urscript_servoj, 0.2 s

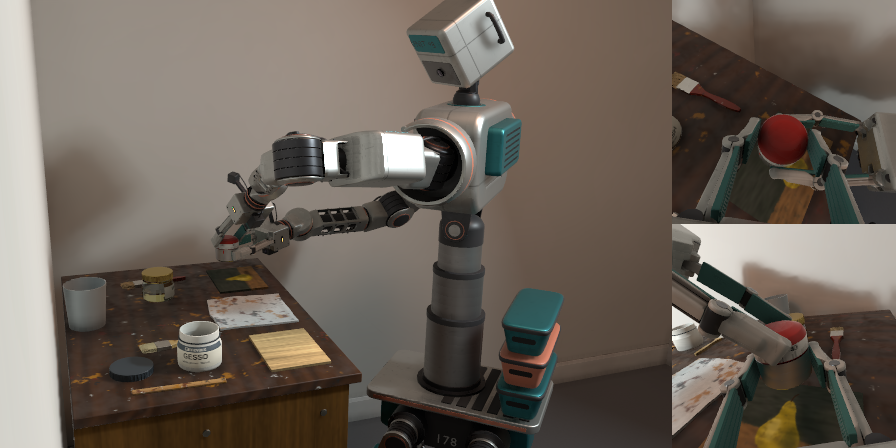R joints 43 -3 -62 67 -91 19 -64, 598 273 942, 34 93 -11, 94 -34 0, 60. L joints 109 64 -124 123 -142 44 44, 596 282 983, 64 -29 -71, -42 -91 -1, 60. Torso joints 322. Camera -426 1910 1547, 38 -89 -26, -91 -40 2
servoj([0.7467, -0.0547, -1.0745, 1.1697, -1.5898, 0.3296, -1.1103]) # right
rq_move(148) # right
servoj([1.9008, 1.1252, -2.1685, 2.1440, -2.4699, 0.7613, 0.7613]) # left
rq_move(149) # left
set_torso([0.322])

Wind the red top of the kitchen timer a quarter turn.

servoj([0.7379, -0.0584, -1.0637, 1.1665, -1.5729, 0.3340, -1.1453]) # right
rq_move(166) # right
servoj([1.9071, 1.1606, -2.1749, 2.0569, -2.0787, 0.5899, 0.3183]) # left
rq_move(165) # left
set_torso([0.324])
